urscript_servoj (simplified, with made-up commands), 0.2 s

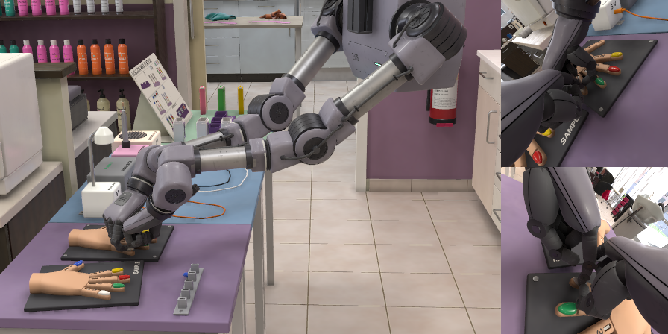R joints 42 -15 39 7 -45 -27, 684 -49 20, 5 5 -100, 86 50 7, 2, tips 15 33 109, 22 56 110, 5 45 63, -12 42 56, -28 40 51. L joints 42 -16 45 17 -62 -44, 640 16 31, -6 -6 -100, -66 75 0, 0, tips 27 -83 88, 27 -115 119, 5 -41 64, -11 -37 59, -27 -37 55. Torso joints 498. Base. Camera 910 1621 739, -29 -91 -30, -95 32 -2
right: servoj([0.7355, -0.2666, 0.6863, 0.1160, -0.7871, -0.4652])
right: rq_move(250)
right: set_thumb([0.015, 0.033, 0.109])
right: set_index([0.022, 0.056, 0.110])
right: set_middle([0.005, 0.045, 0.063])
right: set_ring([-0.012, 0.042, 0.056])
right: set_little([-0.028, 0.040, 0.051])
left: servoj([0.7256, -0.2788, 0.7880, 0.2934, -1.0892, -0.7629])
left: rq_move(255)
left: set_thumb([0.027, -0.083, 0.088])
left: set_index([0.027, -0.115, 0.119])
left: set_middle([0.005, -0.041, 0.064])
left: set_ring([-0.011, -0.037, 0.059])
left: set_little([-0.027, -0.037, 0.055])
set_torso([0.498])
set_base([0.000, 0.000, 0.0000])

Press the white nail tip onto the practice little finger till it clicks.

right: servoj([0.7195, -0.2695, 0.6990, 0.1115, -0.7901, -0.4656])
right: rq_move(254)
right: set_thumb([0.018, 0.047, 0.102])
right: set_index([0.021, 0.043, 0.102])
right: set_middle([0.005, 0.045, 0.064])
right: set_little([-0.027, 0.040, 0.052])
left: servoj([0.7366, -0.2911, 0.7374, 0.2338, -1.0900, -0.7354])
left: set_index([0.027, -0.111, 0.121])
left: set_middle([0.005, -0.040, 0.064])
left: set_ring([-0.011, -0.038, 0.059])
set_base([0.000, 0.000, -0.0002])
